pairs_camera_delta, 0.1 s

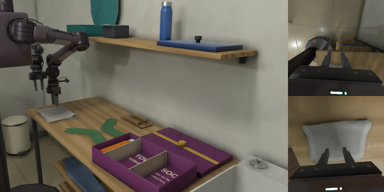R -577 50 1688, -1 96 28, 63 23 -74, 44. L -749 -51 1855, -2 96 28, 78 -16 60, 31. Base. Camera 607, 2 -96 -28

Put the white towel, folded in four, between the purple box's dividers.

R: position x=-4 y=+23 z=+8 rotation rx=+0.3 ry=-0.6 rz=+0.2 grip=+15 | L: position x=+0 y=+0 z=+0 | base forward=+0 left=+0 turn_left=+0.0
